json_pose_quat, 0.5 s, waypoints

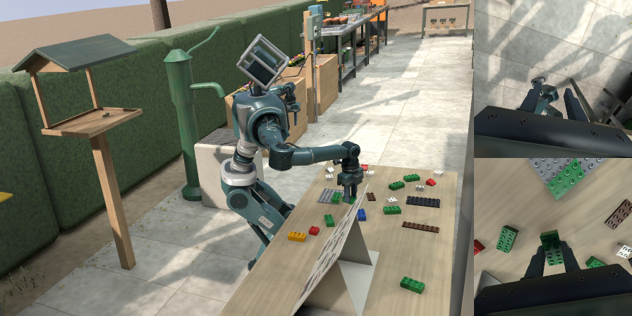R 340 -435 73, 1 0 -100, 78 62 1, 31. L 232 426 133, -1 0 -100, 91 -42 -1, 45. Base. Camera -88 -1951 917, -1 93 -38, 99 -3 -10
{"right": {"position": [0.340, -0.435, 0.073], "rotation": [0.006, 0.436, 0.900, 0.003], "gripper": 0.031}, "left": {"position": [0.232, 0.426, 0.133], "rotation": [0.002, -0.841, -0.540, 0.006], "gripper": 0.045}, "base": [0.000, 0.000, 0.000]}

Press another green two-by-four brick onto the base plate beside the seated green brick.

{"right": {"position": [0.342, -0.356, 0.072], "rotation": [0.005, 0.006, 1.000, 0.002], "gripper": 0.000}}
